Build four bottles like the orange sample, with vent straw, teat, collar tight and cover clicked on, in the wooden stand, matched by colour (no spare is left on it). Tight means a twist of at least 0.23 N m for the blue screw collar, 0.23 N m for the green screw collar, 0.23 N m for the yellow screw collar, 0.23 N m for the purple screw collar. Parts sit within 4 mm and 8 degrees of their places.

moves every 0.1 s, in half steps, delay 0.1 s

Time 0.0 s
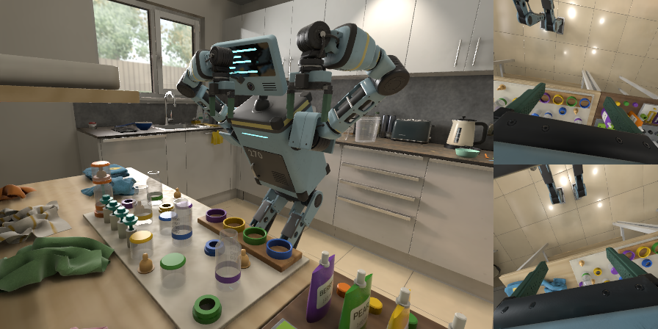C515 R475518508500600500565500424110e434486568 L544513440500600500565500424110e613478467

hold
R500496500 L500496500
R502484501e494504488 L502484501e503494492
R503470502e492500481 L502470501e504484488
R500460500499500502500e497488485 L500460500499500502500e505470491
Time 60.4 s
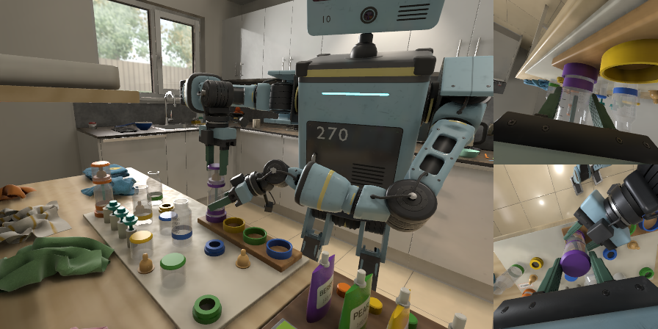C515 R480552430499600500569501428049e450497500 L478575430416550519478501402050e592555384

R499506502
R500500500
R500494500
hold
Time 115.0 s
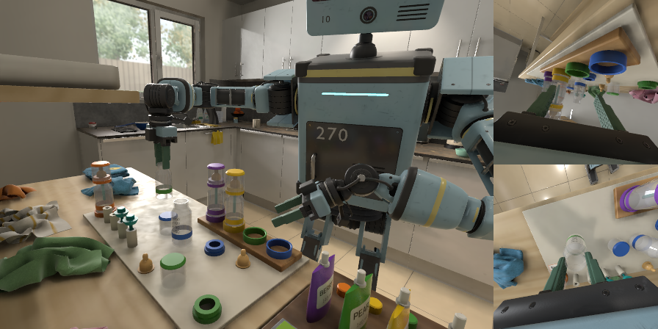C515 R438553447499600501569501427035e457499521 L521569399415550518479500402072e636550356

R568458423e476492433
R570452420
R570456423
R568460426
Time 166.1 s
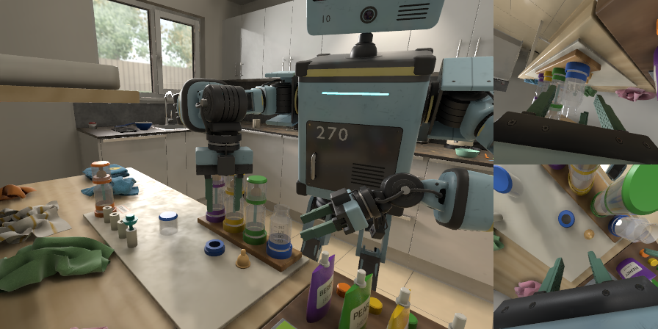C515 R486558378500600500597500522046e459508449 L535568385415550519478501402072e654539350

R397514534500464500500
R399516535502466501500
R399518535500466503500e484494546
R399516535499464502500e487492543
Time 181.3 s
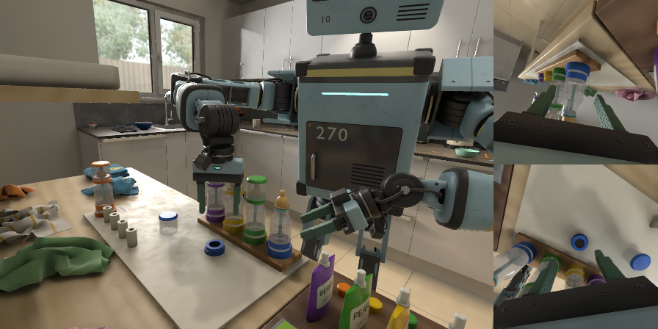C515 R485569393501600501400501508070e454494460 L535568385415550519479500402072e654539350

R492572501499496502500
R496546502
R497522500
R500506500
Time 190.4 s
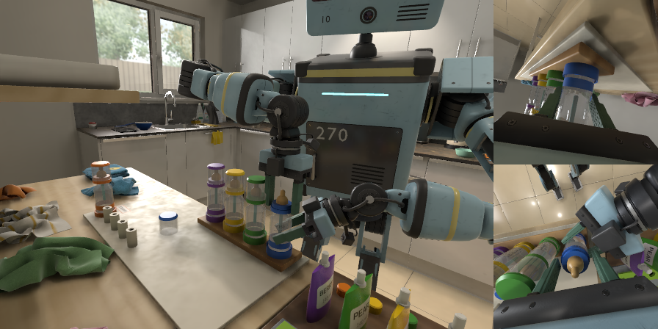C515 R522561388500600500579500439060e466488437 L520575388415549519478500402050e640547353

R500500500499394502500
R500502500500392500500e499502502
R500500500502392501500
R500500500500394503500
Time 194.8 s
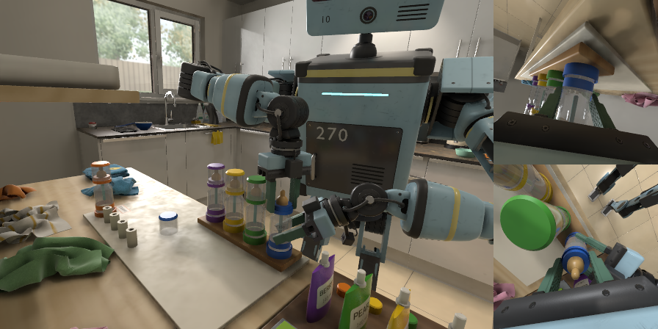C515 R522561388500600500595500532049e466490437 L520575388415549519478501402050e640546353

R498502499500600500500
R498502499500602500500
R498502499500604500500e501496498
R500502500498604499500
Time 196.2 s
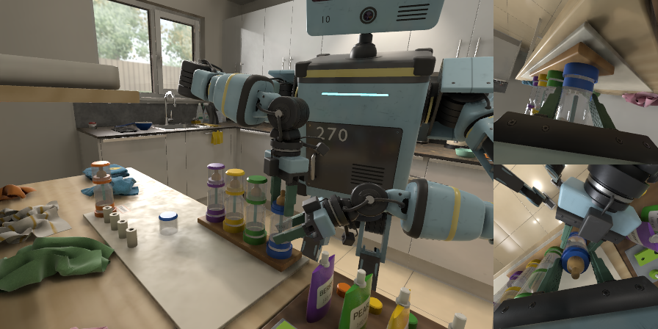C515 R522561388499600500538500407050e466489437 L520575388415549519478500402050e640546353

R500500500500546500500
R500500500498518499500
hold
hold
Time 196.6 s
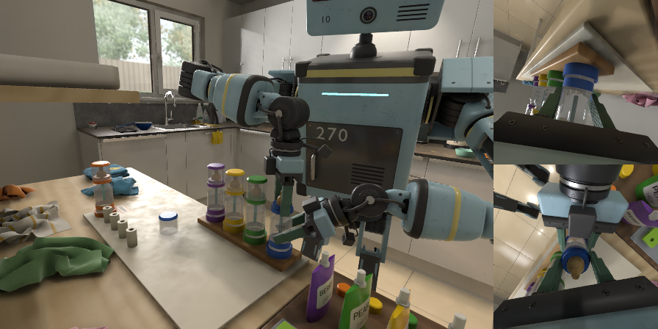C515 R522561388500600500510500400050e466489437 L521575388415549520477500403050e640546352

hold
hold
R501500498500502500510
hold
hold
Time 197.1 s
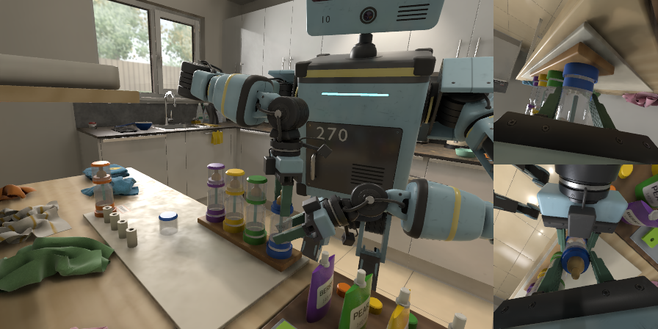C515 R522561388500600500510500400053e466489437 L520575388415549520478500403050e640546352

hold
R499490502
R499472502e502478504
R494446501
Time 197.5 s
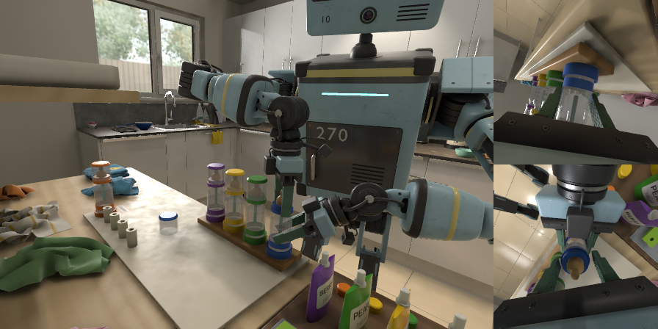C515 R522561388500600500509500400059e466489437 L520575388415550519479500402050e640547353

R489420504
R466420514500498500503
R433444527500496500500
R408472537502494501500
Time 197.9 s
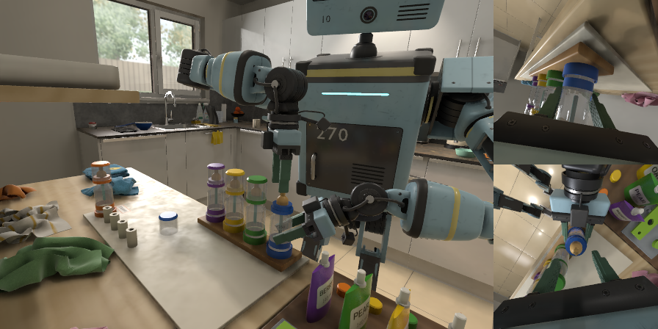C515 R518546389500600500509500400063e464481442 L521575388415550519478500402050e640546353

R398490540502492501500e458500589
R395500540500494500503
R395504540500494500500
R401520539502494501500
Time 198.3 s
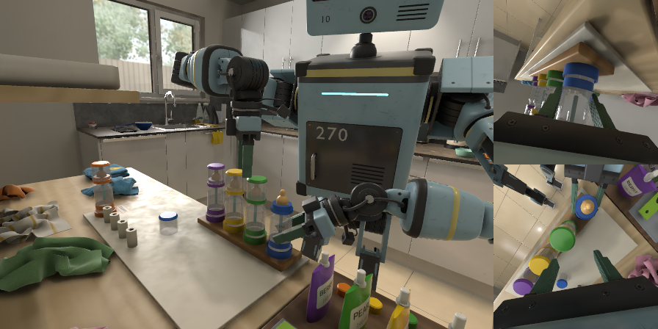C515 R497542397500600500514500401065e455481461 L520575388415550519478500402050e640546353

R409542535502494501500
R414560532502494501500
R417568532499494502500e491530554
R420570531499494502504e494526546
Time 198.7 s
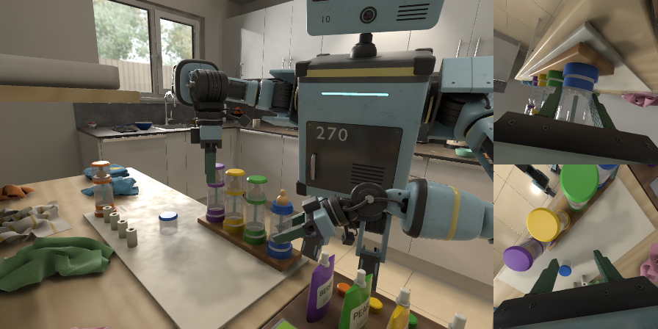C515 R477550405500600500519500402065e450488476 L520575388415550519478500402050e640546353

R420570531500494500500
R423570531500496500500
R425566528499496502500
R439554523500496503500
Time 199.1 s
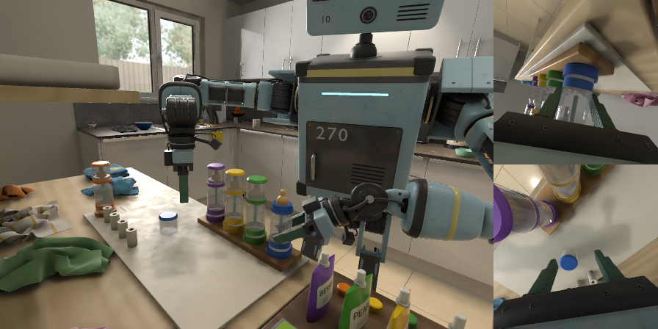C515 R459566412500600500523500403069e449495486 L520575388415550519478500402050e640546353

R455538518
R475520509500498500500
R490508503
R499502502
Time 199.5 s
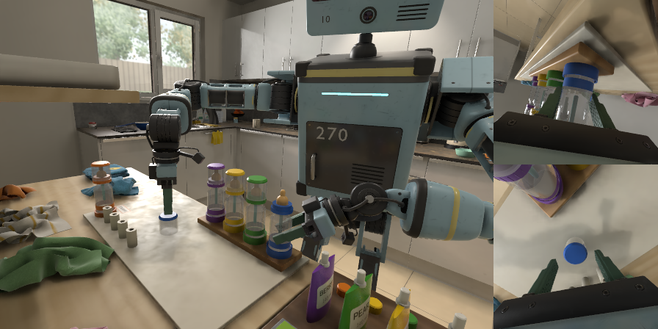C515 R449575416500600500525500403069e449498489 L520575388415550519478500402050e640546353

hold
hold
R501512498
R501524498
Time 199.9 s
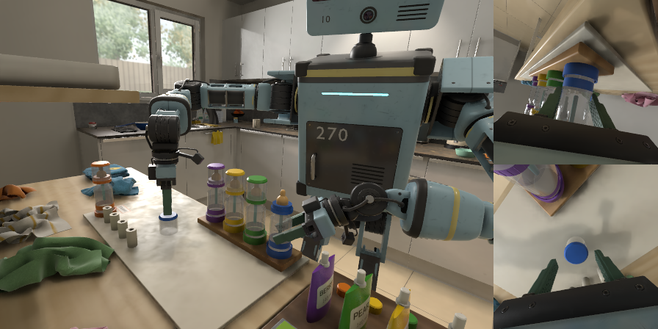C515 R449575416500600500526500403069e449498489 L520575388415550519478500402050e640546353

R501534498e500504490
R500538500
R500532500
R500524500500500500471
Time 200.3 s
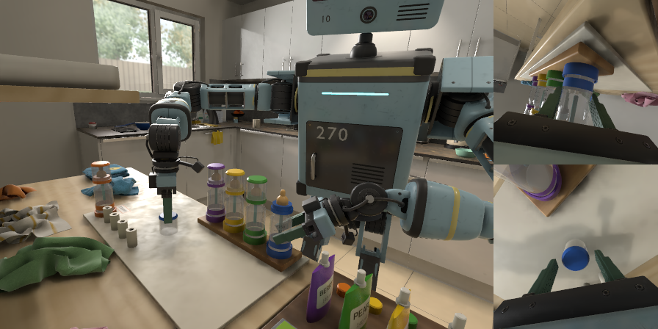C515 R449582416500600500526500403069e449500487 L520575388415550519478500402050e640546353

R500514500
hold
hold
hold
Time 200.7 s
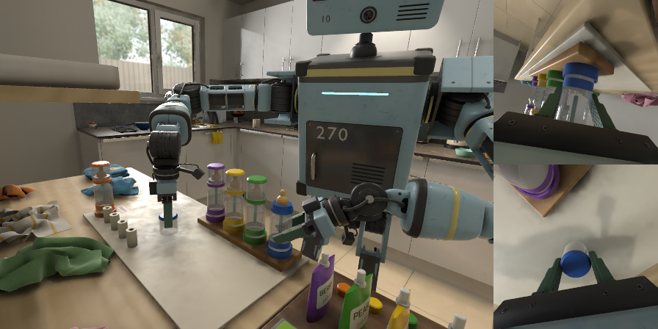C515 R449585416500600500525500403049e449501486 L520575388415550519478500402050e640546353

hold
hold
R503482500
R511462496
R530442488
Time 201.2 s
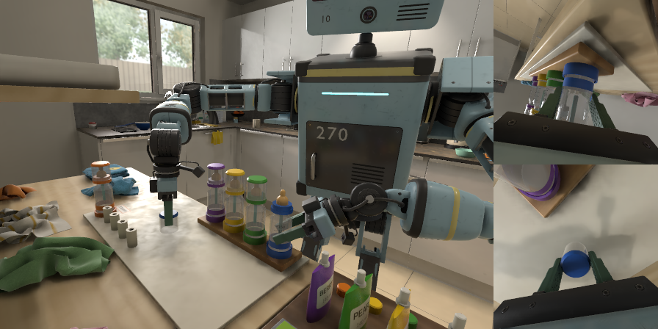C515 R449583416500600500525500403048e449501487 L520575388415550519478500402050e640546353

R550428481
R564424474e499470482
R571426471e501468473
R575426472e502470468
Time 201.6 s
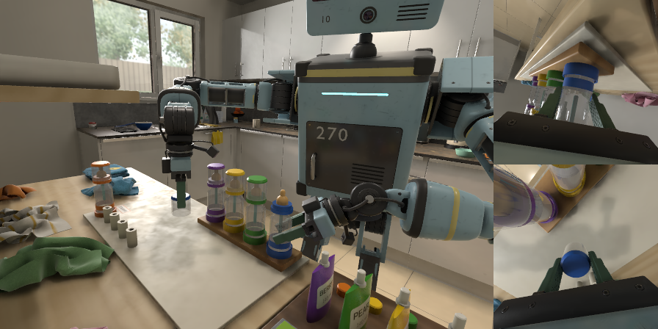C515 R461567411499600500526500403048e449496485 L520575388415549519478500402050e640546353

R575424469e504468462
R576428471e506468457
R576424471e509462453
R576426471e512460449
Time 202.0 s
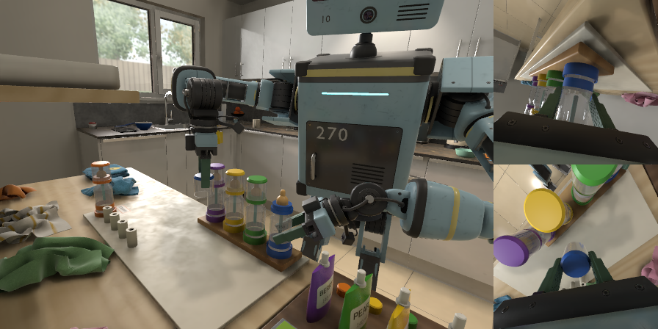C515 R477551405499600500526500403048e450489477 L520575388415550519478500402050e640546353

R577432469e516462444
R586440465e522462436
R591460465e527466430
R595478463
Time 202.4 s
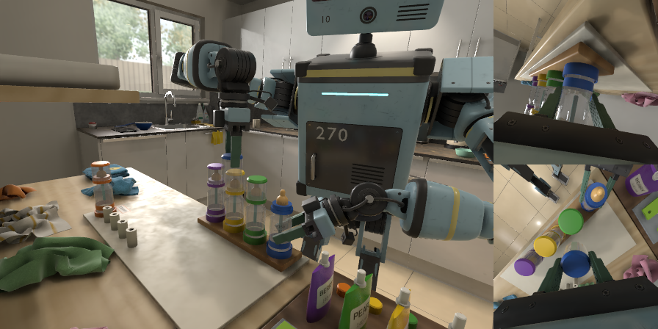C515 R495537398499600500526500403048e454480465 L520575388415550519478500402050e640547353

R599494461
R596508461
R587516467
R557524479
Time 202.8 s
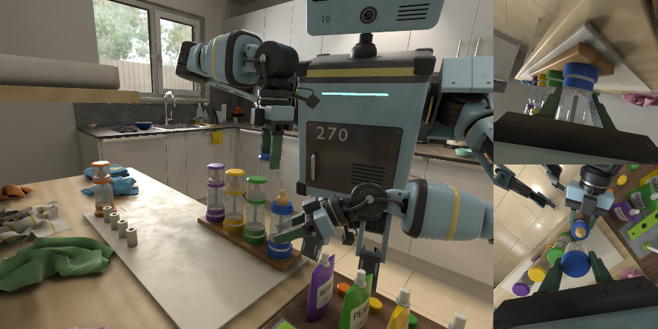C515 R516536390499600501526501403048e463476447 L520575388415549519478500402050e640547353

R526528490e512506479
R507520498
hold
hold
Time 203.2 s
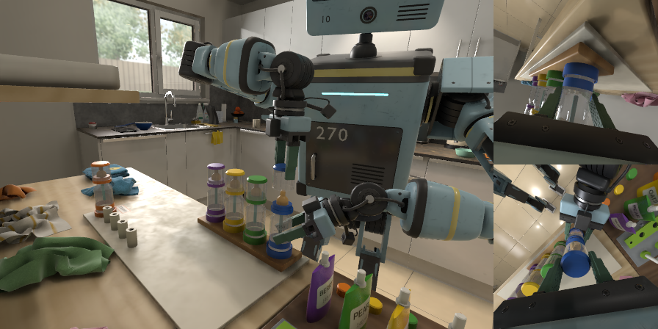C515 R522541388499600500526500403048e467477439 L520575388415550519478500402050e640546353

hold
R500512500500500497500
R500528500
R499542502
R500546500500498500490
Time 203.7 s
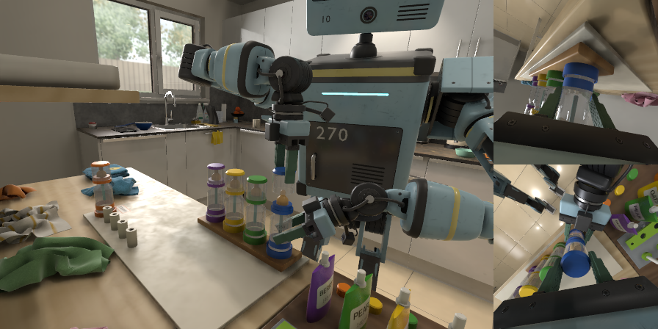C515 R522544388501600500526500403048e466479440 L520575388415550519478500402050e640546353

R500542500
R500532500
R500524500
R500520500
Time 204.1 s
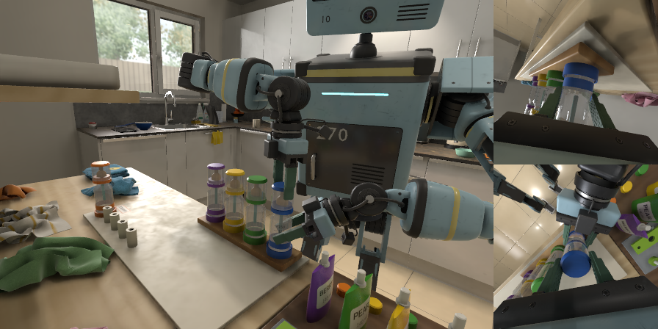C515 R522552388500600500526500404049e466484438 L520575388415550519479500402050e640546353

R500522500
R499518502
R499512502
R499506502
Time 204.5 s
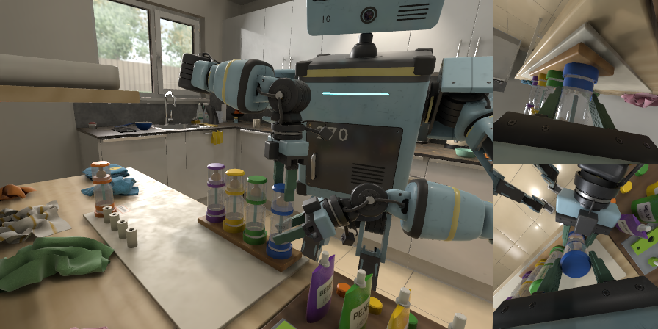C515 R522553388500600500527500404050e466484438 L520575388415549519479501402050e640546353

R499500502e499494502
R499494502e500490503
hold
hold
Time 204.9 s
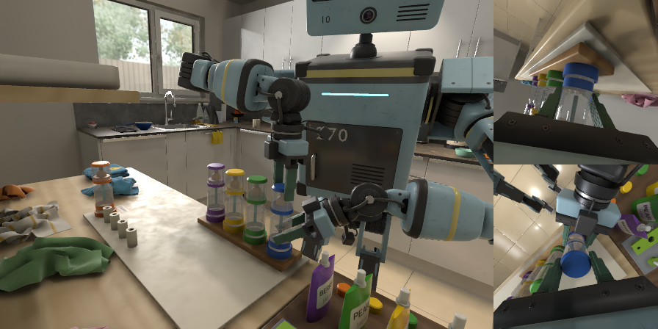C515 R522552388501600500526500404050e466484438 L520575388415550519478501402050e640547353

hold
R500496500
R500496500500502500514
hold
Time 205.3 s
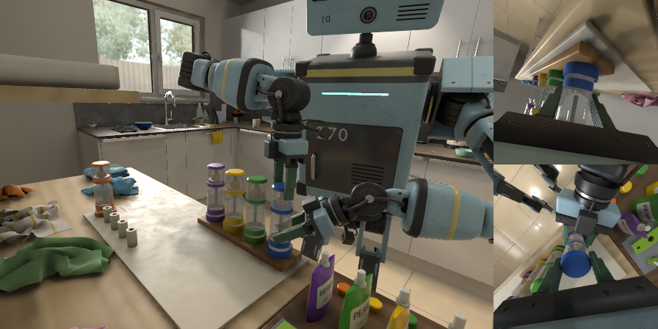C515 R522552388500600500526500404050e466483439 L520575388415549519478501402050e640546353

hold
hold
R500498500 L498500499500500500522
R500482500
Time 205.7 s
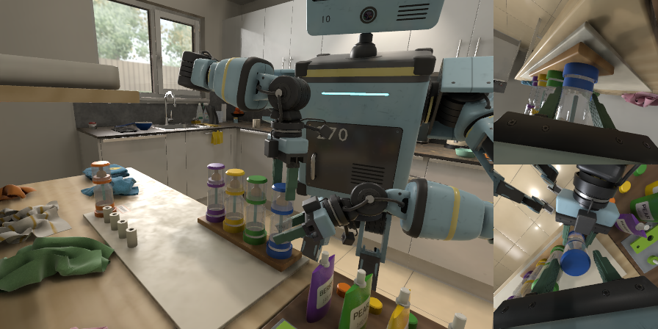C515 R522552388500600499526499403064e466483439 L520575388415550519478500402050e640546353

R499460502 L503500500
R498432509 L517490498
R496416522 L533480493
R491418544e487458543 L555466485
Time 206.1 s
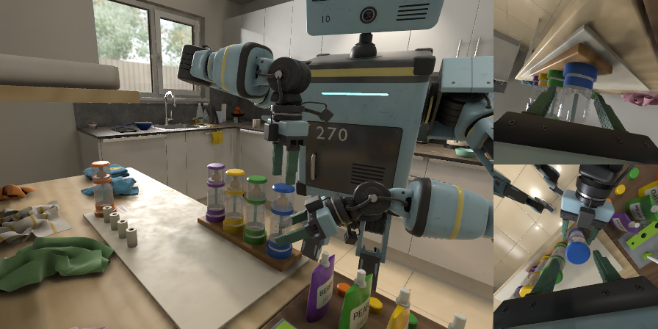C515 R522540389501600499526499403064e466479440 L523573388415550519478500402072e641546353

R486438563e478466557 L572456483
R486456557e483474550 L572442483
R489472540e490488533 L562436485
R495488519503500500500e493498515 L543446488
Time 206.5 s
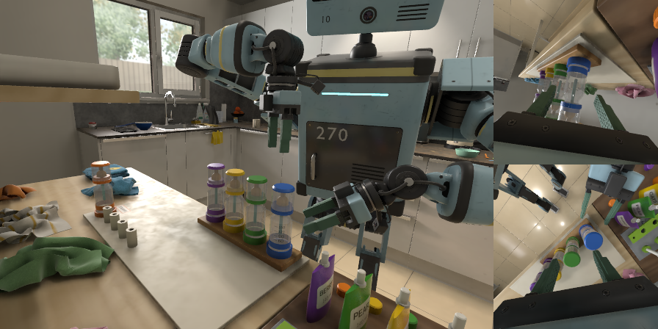C515 R519527401501600499526499403064e462471451 L538563384415550518479500402072e655538349

Re499500502 L523462493
L511480496
hold
L499498502
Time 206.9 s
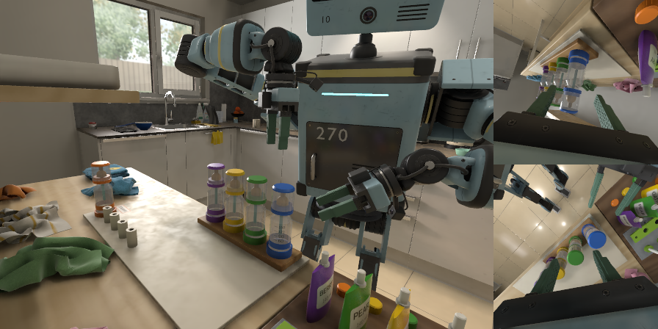C515 R519527402501600500526500403064e461471453 L543556383415550519478500402072e662531347

hold
hold
R500500500
hold
